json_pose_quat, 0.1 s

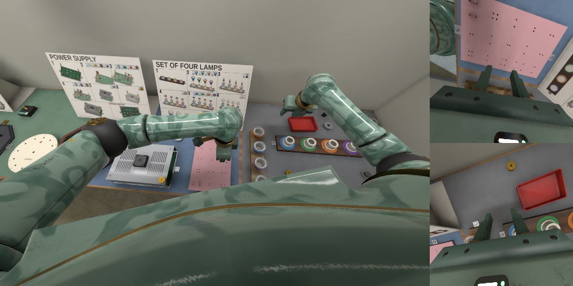R 438 -424 110, 29 -10 -95, -34 -94 -1, 41. L 307 -87 110, 0 0 -100, 97 -26 0, 41. Base. Camera 101 -14 630, 44 -9 -89, -21 -98 0
{"right": {"position": [0.438, -0.424, 0.110], "rotation": [0.023, 0.973, -0.172, 0.154], "gripper": 0.041}, "left": {"position": [0.307, -0.087, 0.110], "rotation": [0.002, -0.792, -0.610, 0.000], "gripper": 0.041}, "base": [0.000, 0.000, 0.000]}

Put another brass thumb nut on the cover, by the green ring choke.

{"base": [0.002, -0.029, 0.025]}
